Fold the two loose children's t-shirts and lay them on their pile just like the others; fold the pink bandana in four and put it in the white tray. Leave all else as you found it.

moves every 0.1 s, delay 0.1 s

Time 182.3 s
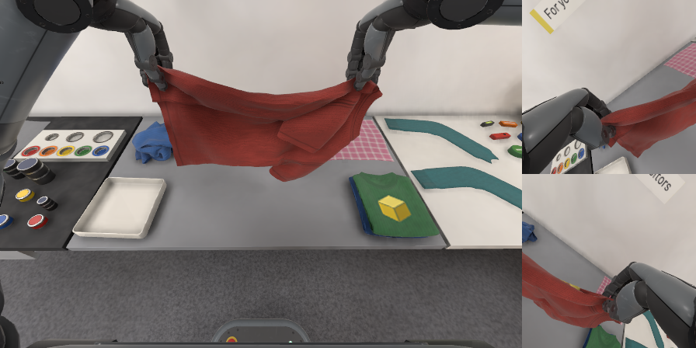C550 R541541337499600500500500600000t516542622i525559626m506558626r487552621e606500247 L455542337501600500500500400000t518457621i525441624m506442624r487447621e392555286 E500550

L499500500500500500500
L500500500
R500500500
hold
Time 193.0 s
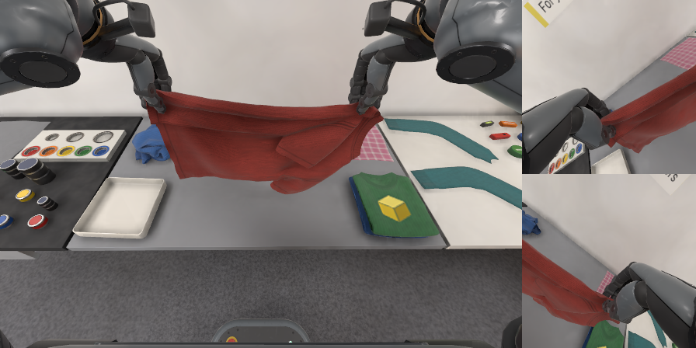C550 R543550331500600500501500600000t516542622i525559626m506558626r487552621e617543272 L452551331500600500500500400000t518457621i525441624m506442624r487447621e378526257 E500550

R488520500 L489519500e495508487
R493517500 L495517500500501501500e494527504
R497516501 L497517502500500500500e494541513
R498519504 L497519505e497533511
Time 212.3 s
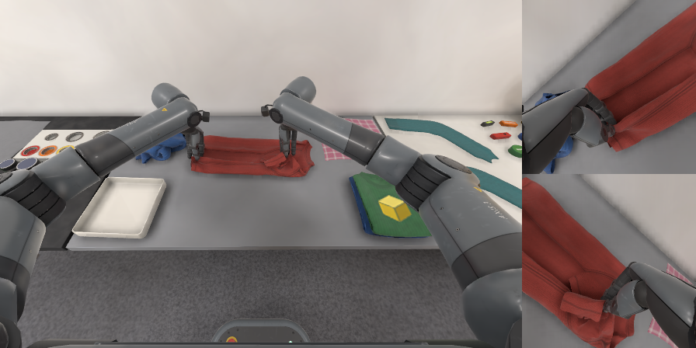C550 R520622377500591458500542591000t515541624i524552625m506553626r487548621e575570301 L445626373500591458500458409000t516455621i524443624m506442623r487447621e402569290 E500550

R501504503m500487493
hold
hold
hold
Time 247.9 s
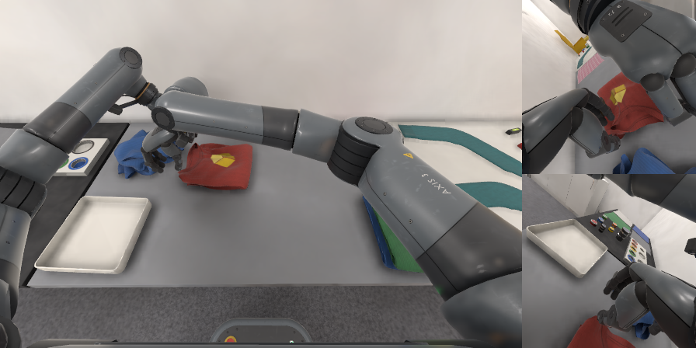C550 R436603343500600500400500500030t517524623i526570624m506571625r485570621e540555307 L438604373500600504400500500029t517476623i526430624m506430624r485430621e398563289 E500550

R512497501500501500500t500496500i500504500m500504500r500504500 L492492499499500500500r500498500
R514497501m500502500 L490490499t500503500r500498500
R516497501499501500500t500495500i500505500m500504500r500505500 L489489499499500500500t500503500i500498500m500498500r500497500
R516497501499501500500t500497500i500502500m500502500r500502500 L490490498t500503500i500497500m500498500
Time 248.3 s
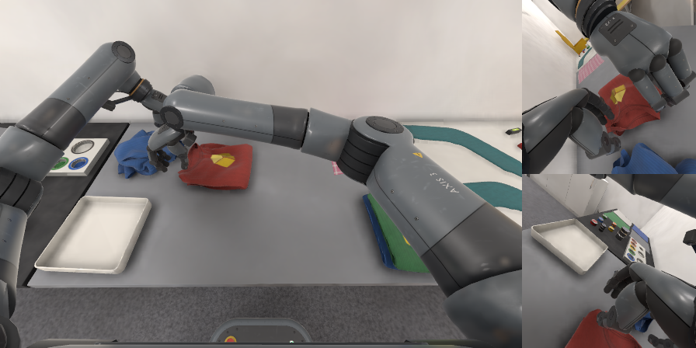C550 R440602344500600500400500501037t517520623i526574624m506574625r485574621e545555308 L435601373500600503400500500034t516479623i526428624m506427624r485427621e398562289 E500550

R516498501500502500500t500494500i501506500m500506500r499506500 L490491498499500500500t500503500i500497500m500497500r500497500
R516498502t500498500i500502500m500502500r500502500e517497501 L490492498
R516499502500501500500t500493500i501506500m500506500r499506500e515497501 L490492498499500499500t500503500i500497500m500497500r500497500
R515499503t500498500i500502500m500502500r500502500 L490492497
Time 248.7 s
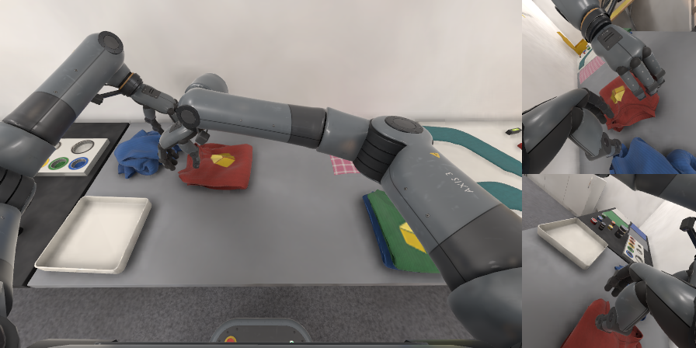C550 R447601344500600500400500503047t517515624i526579624m506579625r485579621e552555308 L430597373500600502400500500040t516482623i526425624m506424624r485424621e396560289 E500550

R515500505499501500500t500493500i501507500m500507500r499507500 L490492497499500500500t500504500i500496500m500496500r500497500
R517501508t500498500i500501500m500502500r500502500 L490493496i500498500m500498500
R517502510500501500500t500493500i501506500m500507500r499506500 L490493495t500504500i500497500m500496500r500496500
R517502513t500498500i500501500m500501500r500501500 L490494494m500498500r500498500
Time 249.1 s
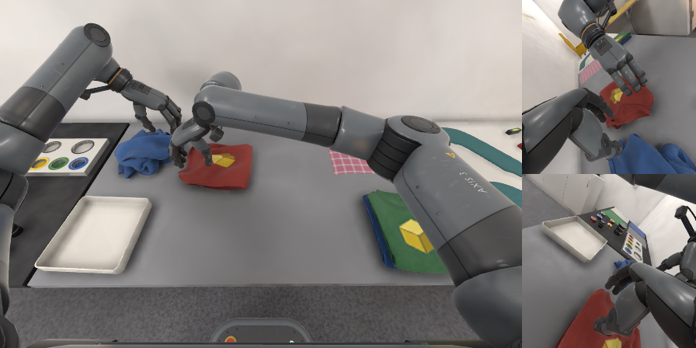C550 R454601346500600499400500504057t517510624i527584625m506584625r484584621e558555308 L426594371500600500400500500047t516485623i526421624m506421624r485421621e395558288 E500550

R516503514500501500500t500493500i501507500m500507500r499506500 L491494495t501504500i500496500m500496500r500496500
R515504513t500498500i500502500m500502500r500502500 L492494495t501502500i500498500m500498500r500498500
R513504511500501500500t500493500i501507500m500507500r499507500 L494496496t500504500i500496500m500496500r500496500
R511503509t500498500i500502500m500502500r500502500 L496498497t500502500i500498500m500498500r500498500
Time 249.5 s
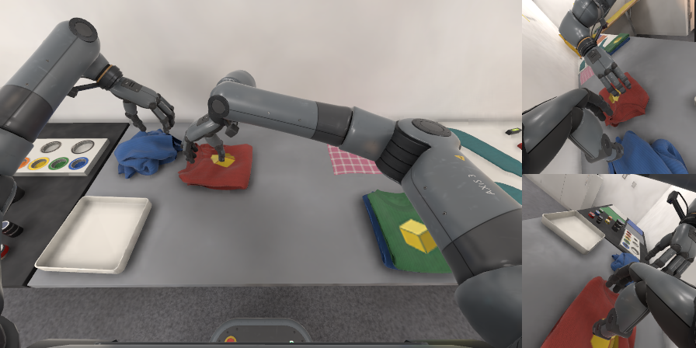C550 R461602352500600500400500506068t517505624i527589625m506589625r484589621e562556308 L422591369500600500400500500054t517489623i527418624m506417624r484418621e393557286 E500550

R509504506500501500500t500493500i501507500m500507500r499507500 Lt500504500i500496500m500497500r500497500
R507506503t500497500i500502500m500502500r500502500 Lt500502500i500498500
R506508502500501500500t500493500i501507500m500507500r499507500 Lt500503500i500497500m500497500r500497500
R505509502t500497500i500503500m500503500r500503500
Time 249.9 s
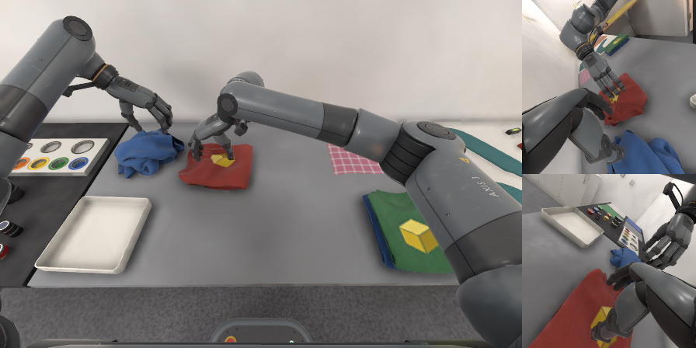C550 R465604355500600500400500507079t516499624i528594625m506595625r483594621e564557307 L421591368500600500400500500061t517492624i527414625m506414624r484415621e392557285 E500550

R504510501t500493499i501507500m500508500r499508500 Lt500503500i500497500m500497500r500497500
R503511501500501500500t500497500i500502500m500503500r500503500
R502510500t501494499i500505500m500506500r499506500 Lt500503500i500498500m500498500r500497500
R501507500i500503499
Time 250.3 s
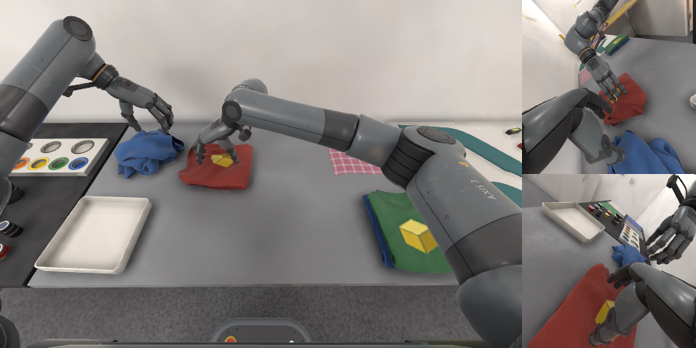C550 R467608356500600500400500508090t516494623i529601625m506600625r483600622e565560307 L421591368500600500400500500066t517494624i527412625m506412624r484412621e392557285 E500550

Lt500501500m500499500r500499500
R500501500i500502500
Rt500499500
hold
hold
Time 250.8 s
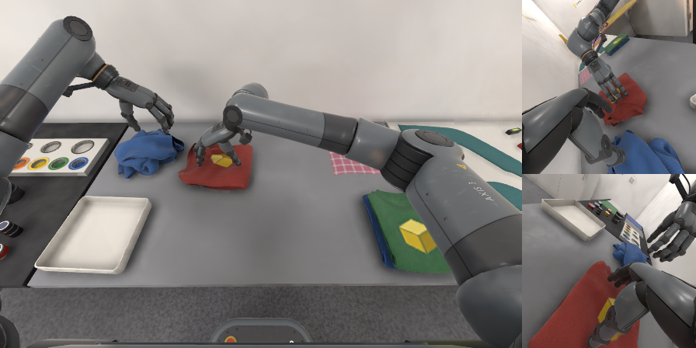C550 R468611356500600500400500509096t517489622i529605624m506604625r482604622e565561306 L421591368500600500400500500069t517496624i527411625m506410624r484410621e392557285 E500550

R500504500
R500508500
R500510499
R500511499
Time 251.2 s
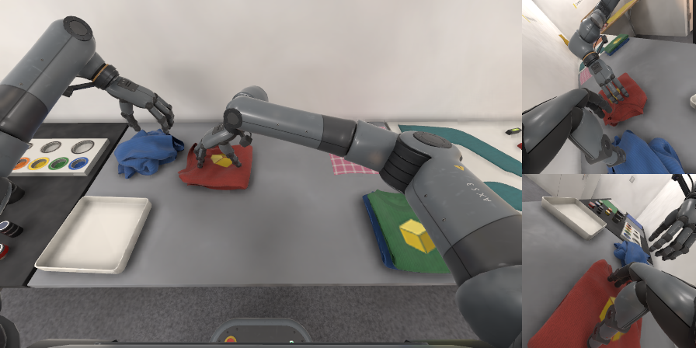C550 R468613356500600500400500509096t517489622i529605624m506604625r482604622e565561306 L421591368500600500400500500069t517496624i527411625m506410624r484410621e392557285 E500550

R500511500
R500509500
R501506500
R501503500
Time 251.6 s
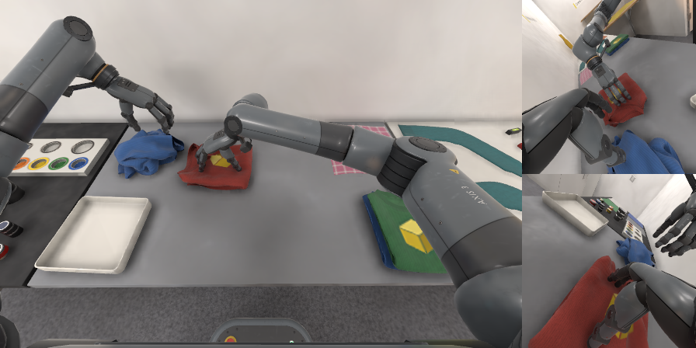C550 R467617356500600499400500509096t517489622i529605624m506604625r482604622e564564306 L421591368500600500400500500069t517496624i527411625m506410624r484410621e392557285 E500550

R500502500
Rm500501499
R501501499500504499500
R503501499500508499500
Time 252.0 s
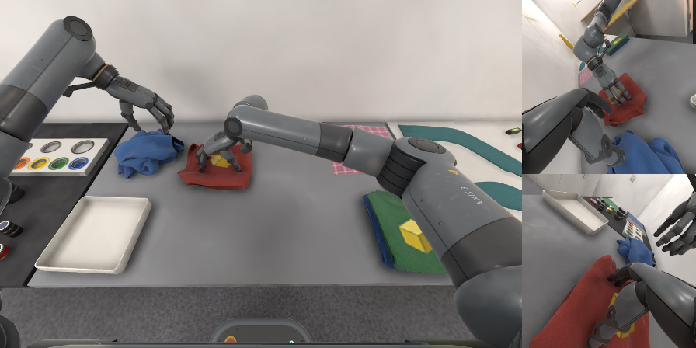C550 R467618356500600500400500509096t517489622i529605624m506605624r482604622e564564306 L421591368500600500400500500069t517496624i527411625m506410624r484410621e392557285 E500550

R504502498500512500500
R504502497500515500500i500499500
R505501497500516500500m500499501
R505501497500516500500
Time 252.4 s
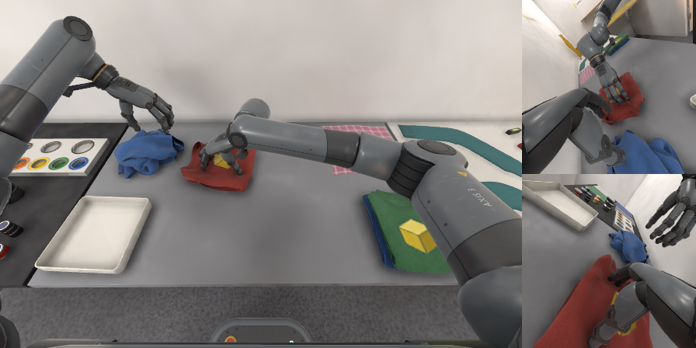C550 R469618355499600500404500528096t517489622i529605624m506606624r482605622e569564305 L421591368500600500400500500069t517496624i527411625m506410624r484410621e392557286 E500550

R505502497501517499500
R504502497500517499500
R505502497500517500500
R505502497500517500500
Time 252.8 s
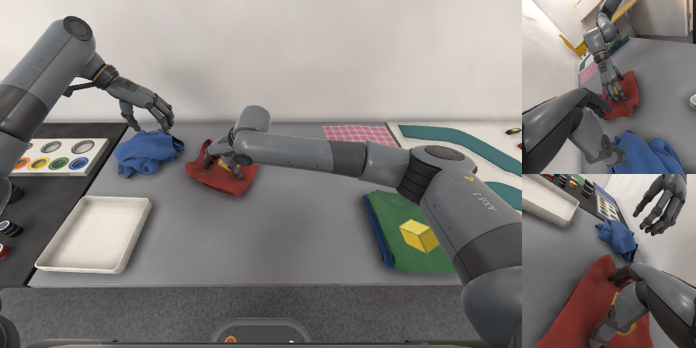C550 R471618354499600500414499551096t517489622i529605624m506606625r482605622e573566303 L421591368500600500400500500069t517496624i527411625m506410624r484410621e392557286 E500550

R505502497500517499500i500498500
R505502497500517499500i500497501
R505502497500516499500i500496501m500499500
R505502497500516499500i499494502
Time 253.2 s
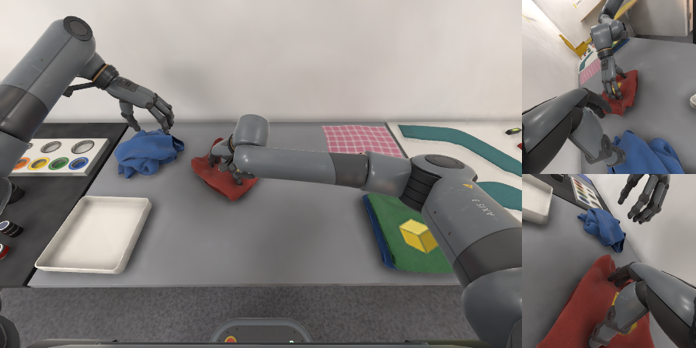C550 R473618352499600500429499570096t517489622i529604624m506606625r482605622e575570302 L421591368500600500400500500069t517496624i527411625m506410624r484410621e392557286 E500550

R505503496500517499500i499493502
R505503496499517500500i499493502
R505502497499517499500i499493502
R505502497500517499500
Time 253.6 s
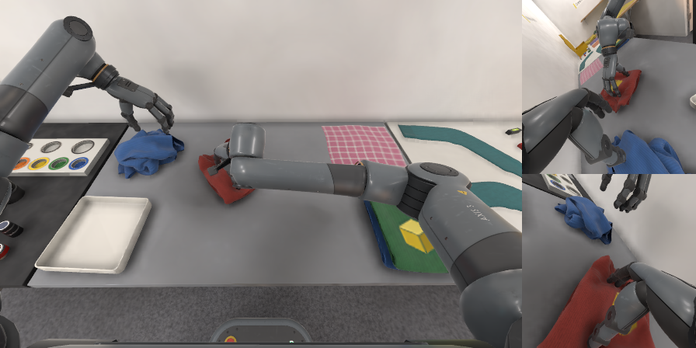C550 R475619351499600501448499586096t517489622i528599625m506605624r482605622e574574300 L421591368500600500400500500069t517496624i527411625m506410624r484410621e392557286 E500550

R505503497500517499500i499494501
R505503497499517499500
R505502497499517499500
R505502496499517499500
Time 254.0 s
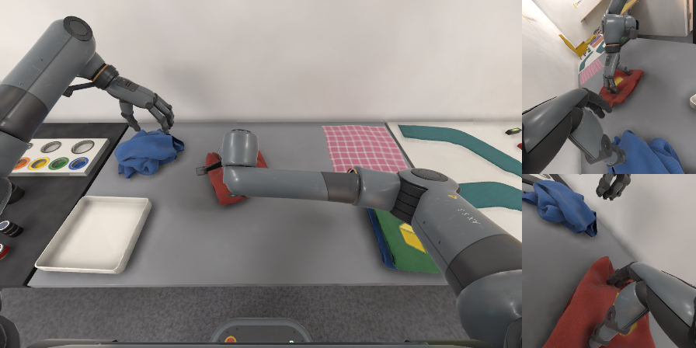C550 R477618350499600501471499596095t517489622i528596626m506604625r482605622e572577299 L421591368500600500400500500069t517496624i527411625m506410624r484410621e392557286 E500550

R505503496499517499500
R505503497499517499500
R505502497499517499500m500501500
R505502497499516499500
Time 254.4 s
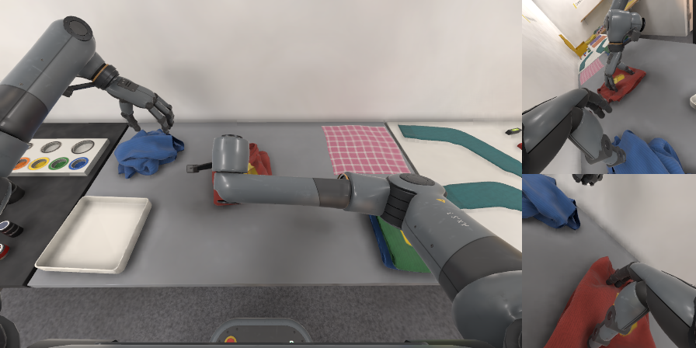C550 R479619348499600501496499600095t517489622i528596626m506604625r482605622e568580299 L421591368500600500400500500069t517496624i527411625m506410624r484410621e392557286 E500550

R504503497499513499500t500501500
R503503498499510499500
Ri500497501m500502500
hold
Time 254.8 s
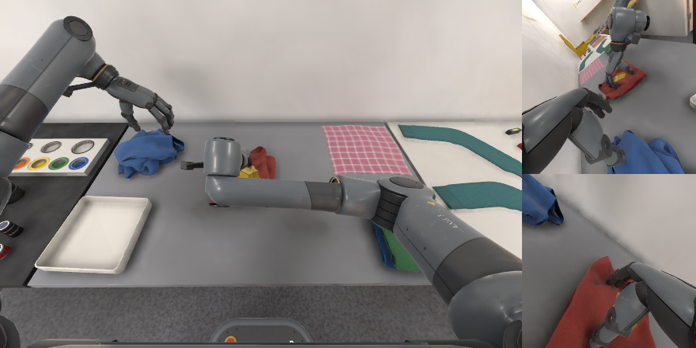C550 R480619347499600501513499599094t517489622i528596626m506604625r482605622e564582299 L421591368500600500400500500069t517496624i527411625m506410624r484410621e392557286 E500550

hold
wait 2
R501502500499501500500i500498500
Ri500499500
hold
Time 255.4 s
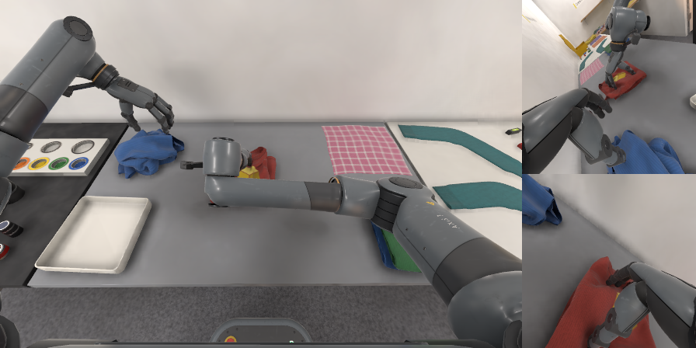C550 R480619347499600502514499599095t517489622i528595626m506606625r482605622e564582298 L421591368500600500400500500069t517496624i527411625m506410624r484410621e392557286 E500550

Rt500500499m500499500
Ri500499500
Ri500499500
Rt500500501i500499500
Ri500499500
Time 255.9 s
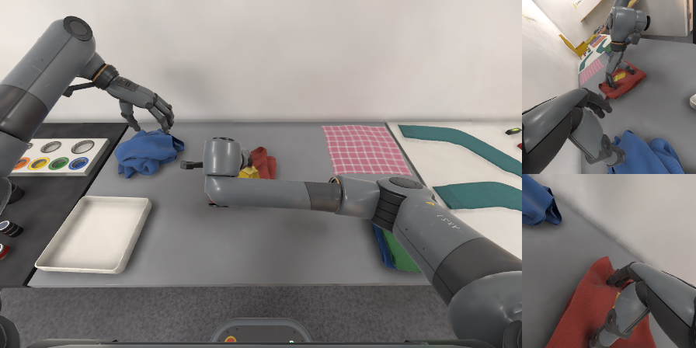C550 R480619347499600501514499599095t517489622i528595626m506605625r482605622e564582298 L421591368500600500400500500069t517496624i527411625m506410624r484410621e392557286 E500550

hold
hold
hold
hold
Ri500498501
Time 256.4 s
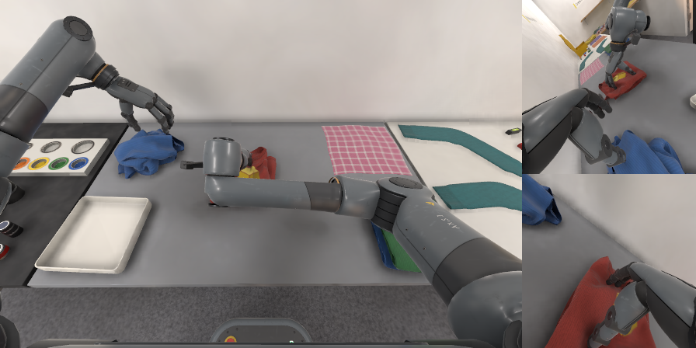C550 R480619347499600501514499599095t517489623i528596626m506605625r482605622e564582298 L421591368500600500400500500069t517496624i527411625m506410624r484410621e392557286 E500550

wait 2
Rt500499500
R501503500i500499500
R501501500t500501500i500501500r500498500
R501493500499499499500i501505499m500498500r500499500 L502500500
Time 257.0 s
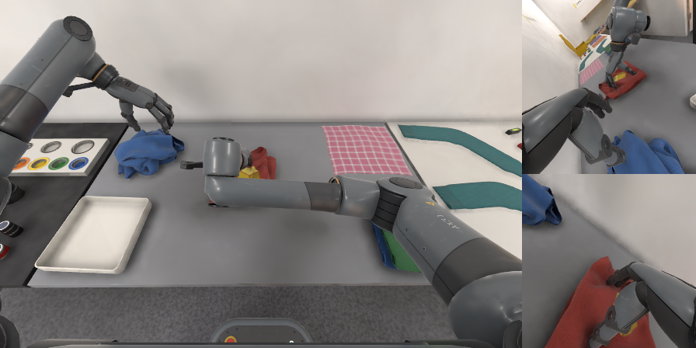C550 R480619347499600502514499599095t517489622i528595626m506605625r482604622e564582298 L421591368500600500400500500069t517496624i527411625m506410624r484410621e392557286 E500550

R502484500498497499500t500503501i500504499m500497500r500498499 L503500500
R502475501498496499500t500511503i500500499r501494499 L505501500
R503472502499494500500t500523503i499492501m500495500 L507502500
R504477502499490500500t501532502i499486502m500493501e511487504 L508502499
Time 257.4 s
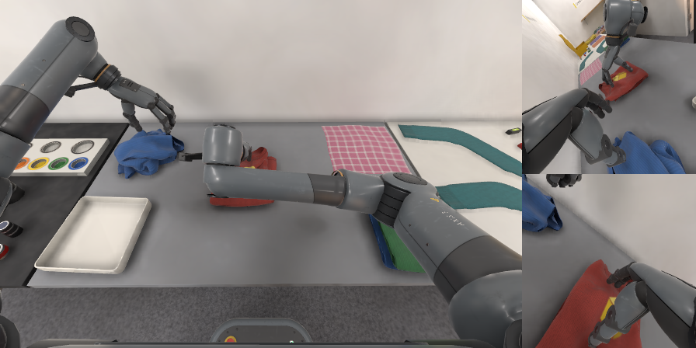C550 R480611347500600500509500600088t517495624i528597626m506602625r483599621e565580299 L422591368500600500400500500069t517496624i527411625m506410624r484410621e392557285 E500550

R506486502499486500500t500496499i500503499m500499500 L509502499
R508490504500484500500t500491499i500503499m500499500r500496500 L510502499
R510491504500483500500t499482498i501508498m500500499r500500501 L510503498
R512492504499483500500t500496499i500502500m500498500 L510502498
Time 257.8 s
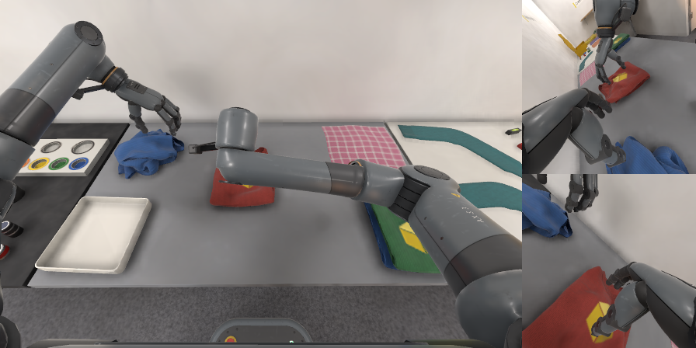C550 R483604349501600500488500599078t517503625i528595626m506599625r483596621e571576300 L426592368500600500400500500069t517496624i527411625m506410624r484410621e393558285 E500550

R513493505499483501500t500495498i500501499m500498500r500501500 L510502497
R514494506500482501500t500502500i500498500 L510503497
R516495506500482500500t500511501i500493501m500496500r500498500 L511503497
R516496506500483500500t500500499i500501500m500499500r500499500 L512503497
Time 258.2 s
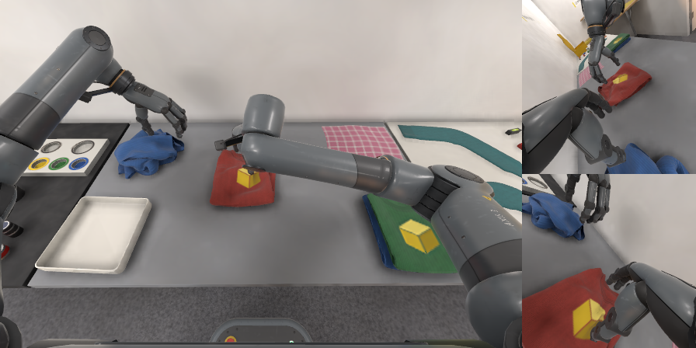C550 R489602351500600500462501592080t517499624i528595625m506597625r483596621e581573298 L430593367500600500400500500069t517496624i527411625m506410624r484410621e392560285 E500550

R515497506500483501500t500505500i500497500m500498500r500498500 L511503497
R514498506499483501500t500494499i500502499r500499500 L511503497
R514498506499483500500t500501500m500498500r500499500 L512504497e498499498
R513499506500483500500t500496499i500501499m500499500r500499500e513489496 L512504497500500501500e499500499
